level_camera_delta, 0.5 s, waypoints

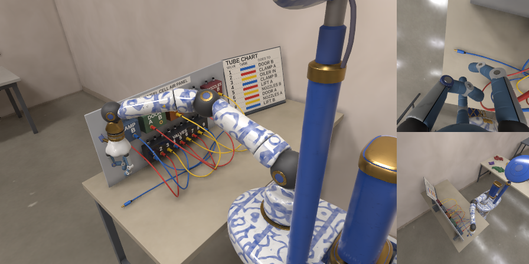R -353 645 836, -9 100 -1, 89 9 44, 31, tips 0 28 103, 18 11 147, -18 10 146. Base. Camera 814, -5 51 86, 100 9 0

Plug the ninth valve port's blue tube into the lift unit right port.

R498616498503469491499i500499500m500500500 B500500500
